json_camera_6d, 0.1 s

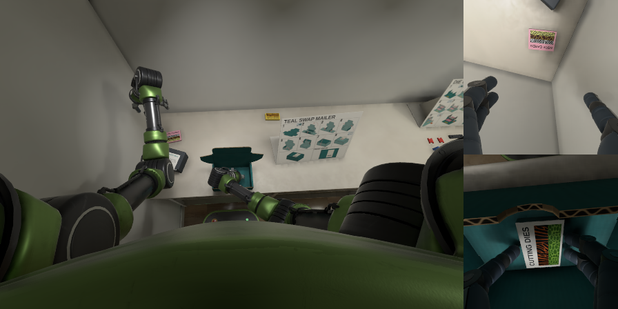R 3 130 1012, -2 13 99, -100 4 -3, 59, tips 0 -37 145, 12 40 147, -12 38 147. L -380 -225 853, -6 13 99, -97 22 -9, 117, tips 0 68 145, 12 -66 147, -12 -66 147. Base. Camera 1007, 0 -39 -92
{"right": {"position": [0.003, 0.130, 1.012], "rotation": [0.047, 0.990, -0.132, -0.999, 0.044, -0.025], "gripper": 0.059, "thumb": [0.000, -0.037, 0.145], "index": [0.012, 0.040, 0.147], "middle": [-0.012, 0.038, 0.147]}, "left": {"position": [-0.380, -0.225, 0.853], "rotation": [0.228, 0.967, -0.114, -0.972, 0.219, -0.087], "gripper": 0.117, "thumb": [0.000, 0.068, 0.145], "index": [0.012, -0.066, 0.147], "middle": [-0.012, -0.066, 0.147]}, "base": [0.000, 0.000, 0.000]}

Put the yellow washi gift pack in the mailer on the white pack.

{"right": {"position": [0.003, 0.130, 1.012], "rotation": [0.048, 0.990, -0.132, -0.999, 0.045, -0.024], "gripper": 0.061, "thumb": [0.000, -0.040, 0.145], "index": [0.012, 0.039, 0.147], "middle": [-0.012, 0.039, 0.147]}, "left": {"position": [-0.380, -0.225, 0.852], "rotation": [0.228, 0.967, -0.113, -0.972, 0.219, -0.087], "gripper": 0.116, "thumb": [0.000, 0.067, 0.145], "index": [0.012, -0.066, 0.147], "middle": [-0.012, -0.066, 0.147]}, "base": [0.000, 0.000, 0.000]}
